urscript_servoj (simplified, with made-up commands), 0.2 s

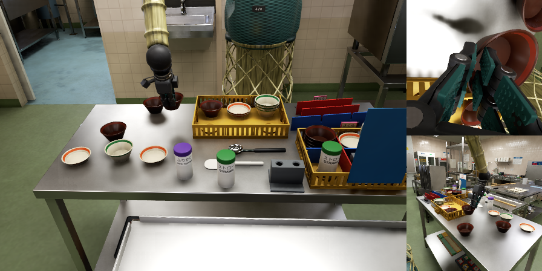R joints 121 17 12 91 -29 -58 -82, 719 -300 128, -39 -7 -92, -91 -15 39, 8. Torso joints 756. Base. Camera 1756 103 697, -80 -21 -56, -22 97 -4
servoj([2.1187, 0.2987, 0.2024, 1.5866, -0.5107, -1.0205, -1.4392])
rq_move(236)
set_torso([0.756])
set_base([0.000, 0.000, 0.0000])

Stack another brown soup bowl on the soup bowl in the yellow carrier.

servoj([2.1725, 0.2690, 0.2245, 1.6671, -0.4891, -1.0024, -1.3914])
rq_move(255)
set_base([0.000, 0.000, 0.0002])
